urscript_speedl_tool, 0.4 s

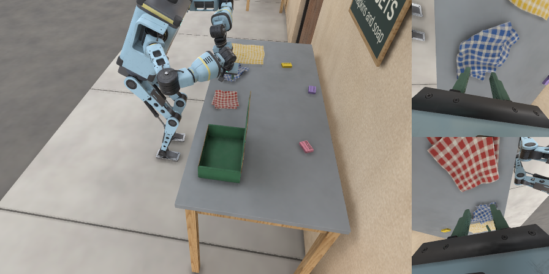R 118 840 1297, 9 86 50, -98 0 17, 44. L 130 879 1510, 32 95 -6, 93 -32 -15, 44. Base. Camera 973, 0 71 70, 100 0 0

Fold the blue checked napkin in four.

speedl(in_tool([0.000, 0.000, 0.000, 0.00, 0.00, 0.00]), a=5) # right
rq_move(153) # right
speedl(in_tool([-0.040, 0.079, -0.018, 0.40, 0.01, 0.00]), a=5) # left
rq_move(113) # left
set_base([0.000, 0.000, 0.000])
